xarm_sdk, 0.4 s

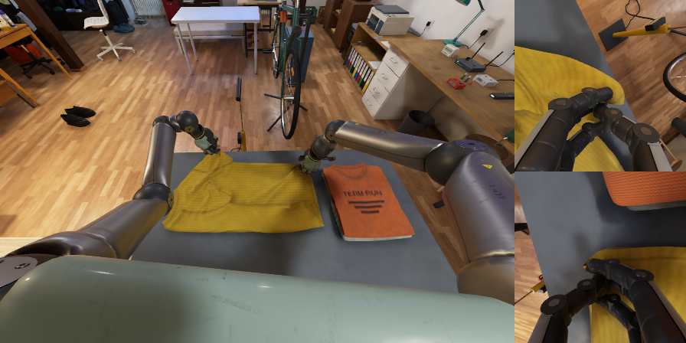R 655 -181 48, 30 4 -95, -94 -13 -31, 0, tips 0 -2 143, 23 -4 143, 0 14 148, -23 -4 143. L 690 267 95, 31 -16 -94, 83 -44 35, 0, tips 0 1 143, 23 5 143, 0 -15 149, -23 6 143. Base. Head 5 55. Camera 128 7 735, 57 5 -82, 9 -100 0
right.set_servo_cartesian([654.6, -180.8, 47.5, -162.1, 0.0, -82.1])
right.set_gripper_position(0)
right.move_thumb(0.0, -2.3, 143.2)
right.move_index(23.0, -4.0, 142.7)
right.move_middle(0.0, 14.4, 148.3)
right.move_ring(-23.0, -3.8, 143.1)
left.set_servo_cartesian([690.3, 267.5, 94.8, 159.7, 0.1, 62.1])
left.set_gripper_position(0)
left.move_thumb(0.0, 1.4, 142.7)
left.move_index(23.0, 5.0, 143.0)
left.move_middle(0.0, -14.5, 149.4)
left.move_ring(-23.0, 5.9, 142.9)
base.move(0.0, 0.0, 0.0)
head.move(5.0, 54.9)

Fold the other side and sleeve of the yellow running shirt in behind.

right.set_servo_cartesian([653.7, -180.9, 48.7, -160.8, -0.1, -82.1])
right.move_thumb(0.0, 9.9, 136.3)
right.move_index(23.0, -4.4, 142.5)
right.move_middle(0.0, 0.1, 142.8)
right.move_ring(-23.0, -4.9, 142.8)
left.set_servo_cartesian([684.7, 267.6, 102.7, 158.8, -4.5, 64.9])
left.move_thumb(0.0, -10.3, 135.6)
left.move_index(23.0, 4.7, 142.2)
left.move_middle(0.0, 3.6, 142.6)
left.move_ring(-23.0, 6.1, 142.3)
base.move(0.0, 0.1, 0.0)
